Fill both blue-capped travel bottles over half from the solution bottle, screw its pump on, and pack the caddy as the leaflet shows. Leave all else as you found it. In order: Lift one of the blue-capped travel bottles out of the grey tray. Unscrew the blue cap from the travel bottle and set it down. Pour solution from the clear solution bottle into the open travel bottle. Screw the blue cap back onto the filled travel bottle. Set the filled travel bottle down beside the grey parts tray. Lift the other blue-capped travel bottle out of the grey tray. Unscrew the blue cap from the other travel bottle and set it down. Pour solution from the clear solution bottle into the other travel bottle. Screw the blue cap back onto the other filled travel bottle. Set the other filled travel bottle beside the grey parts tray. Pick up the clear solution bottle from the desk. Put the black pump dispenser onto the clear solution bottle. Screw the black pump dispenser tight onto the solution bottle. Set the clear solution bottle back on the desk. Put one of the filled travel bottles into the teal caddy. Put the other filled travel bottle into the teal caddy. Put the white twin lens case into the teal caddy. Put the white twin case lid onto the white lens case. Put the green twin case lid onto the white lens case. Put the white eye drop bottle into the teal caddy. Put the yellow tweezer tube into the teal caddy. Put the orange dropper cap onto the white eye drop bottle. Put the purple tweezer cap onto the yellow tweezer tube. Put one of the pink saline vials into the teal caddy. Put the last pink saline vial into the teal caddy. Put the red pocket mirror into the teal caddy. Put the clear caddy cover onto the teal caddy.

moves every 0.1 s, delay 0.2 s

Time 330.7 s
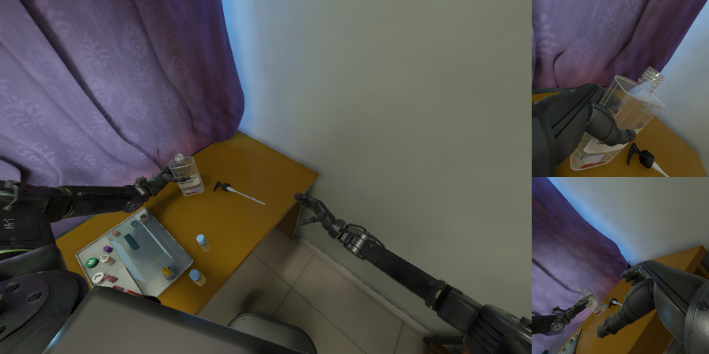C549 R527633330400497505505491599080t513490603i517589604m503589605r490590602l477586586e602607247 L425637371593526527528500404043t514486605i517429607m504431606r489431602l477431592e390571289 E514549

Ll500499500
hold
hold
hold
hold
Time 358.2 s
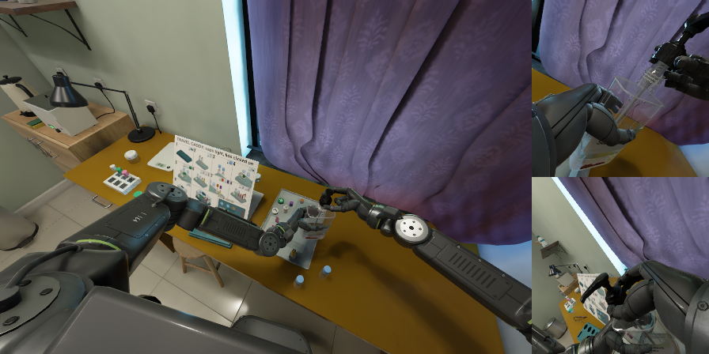C549 R544617326405530510511501599027t513518604i520558605m505558605r492535547l483532545e618592234 L544644325597524497496504400043t513486605i517429607m503430606r489431602l477430592e439597308 E514549

R499507499
R499506499
R499506499
R498505499
hold
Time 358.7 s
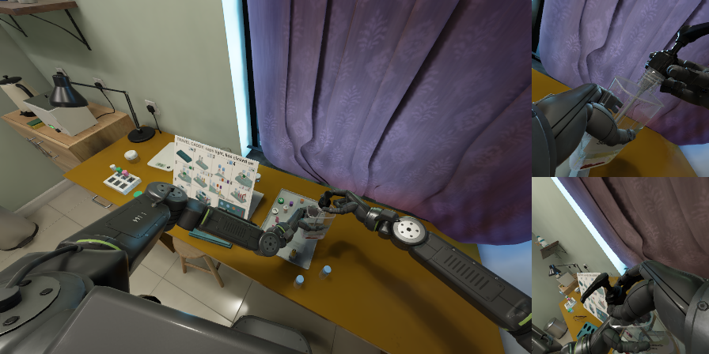C549 R544620326405529510511501599027t513518604i520558605m505558605r492535547l483532545e616595233 L544644325597524497496504400043t513486605i517429607m503430606r489431602l477430592e439597308 E514549

R499501499
L499498499
hold
hold
hold
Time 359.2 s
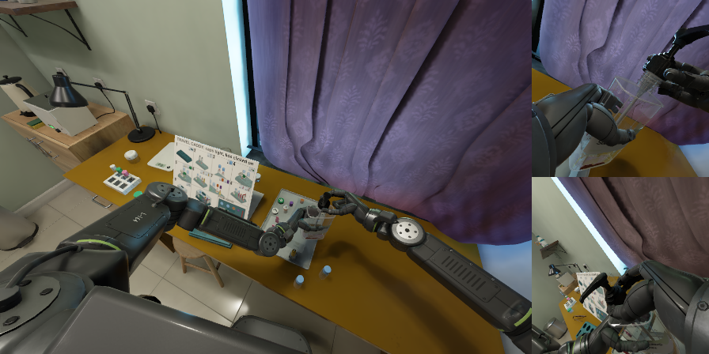C549 R544621326405529510511501599027t513518604i520558605m505558605r492535547l483532545e616596233 L544644325597524497496504400043t513486605i517429607m503430606r489431602l477430592e439597308 E514549

Rt500510498i499495499m500495499
Rt500502500i500499500m500499500
Rt500499500i500501500m500501500
Rt500499500i500501500m500502500
Rt500499500i500502500m500502500
